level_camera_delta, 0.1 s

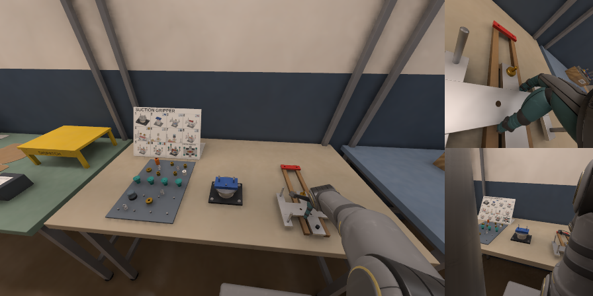R 354 543 353, 0 100 0, 69 0 72, 73, tips 14 -6 104, 15 77 106, 5 83 105. Base. Camera 563, 0 57 82, 100 0 0

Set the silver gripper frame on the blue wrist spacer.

R499492501500500500485t500543499i502474497m499480499 B500500500
